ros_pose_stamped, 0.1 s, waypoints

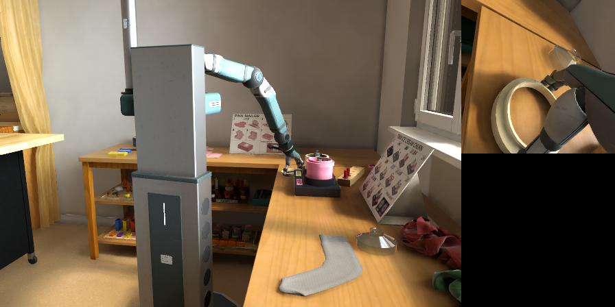R 657 -296 762, 1 -1 -100, 89 -46 1, 96, tips 15 -23 117, 21 114 120, 4 110 124. Base. Camera -1208 -652 1224, 92 35 -19, 35 -93 -1
pose: {position: {x: 0.6573, y: -0.2962, z: 0.7621}, orientation: {x: 0.855, y: 0.518, z: 0.003, w: 0.006}}
gripper: {position: 0.0960}
thumb: {thumb_x: 0.0153, thumb_y: -0.0230, thumb_z: 0.1168}
index: {index_x: 0.0211, index_y: 0.1136, index_z: 0.1200}
middle: {middle_x: 0.0038, middle_y: 0.1096, middle_z: 0.1242}
base: {forward: 0.0000, left: 0.0000, turn_left: 0.000}

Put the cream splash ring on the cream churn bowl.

pose: {position: {x: 0.6560, y: -0.2948, z: 0.7605}, orientation: {x: 0.855, y: 0.518, z: 0.001, w: 0.001}}
thumb: {thumb_x: 0.0153, thumb_y: -0.0084, thumb_z: 0.1222}
index: {index_x: 0.0210, index_y: 0.1027, index_z: 0.1236}
middle: {middle_x: 0.0037, middle_y: 0.1008, middle_z: 0.1251}
base: {forward: -0.0007, left: 0.0000, turn_left: -0.001}
